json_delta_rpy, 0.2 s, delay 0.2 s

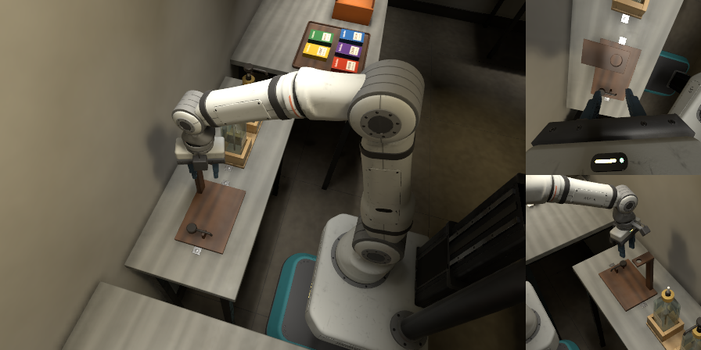R 516 -35 216, 0 -1 -100, -94 -34 1, 44. Camera 269 402 948, 12 -54 -83, -96 -28 5

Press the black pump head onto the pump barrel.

{"arm": {"position": {"x": 5.1, "y": 20.0, "z": -25.1}, "rotation": {"roll": -0.2, "pitch": 0.1, "yaw": 14.7}}}
